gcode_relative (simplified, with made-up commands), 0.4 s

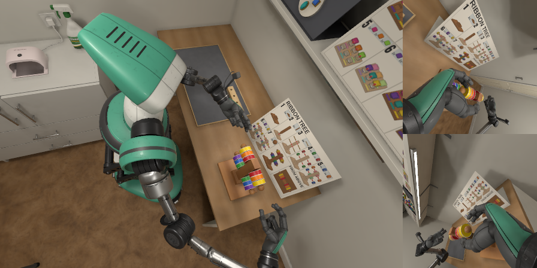R 472 -440 1066, -15 99 7, 97 16 -21, 49, tips 15 15 124, 24 78 125, 6 79 125, -10 41 66, -22 40 59. L 446 -114 1109, 15 -99 6, -71 -7 70, 50, tips 15 -14 124, 24 -79 125, 6 -79 125, -10 -40 66, -22 -39 59. Base. Camera 127 -433 1783, 18 40 -90, 98 -15 13

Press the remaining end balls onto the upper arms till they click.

M2
